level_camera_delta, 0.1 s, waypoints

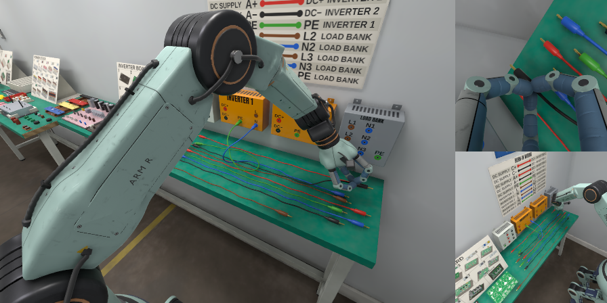R 335 451 440, 55 79 -28, -69 61 38, 0, tips 0 -6 130, 9 3 133, -8 4 133. Camera 519, -4 58 81, 100 6 0

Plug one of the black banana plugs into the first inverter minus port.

R441464535498474502502t500509494i481491483m519490483
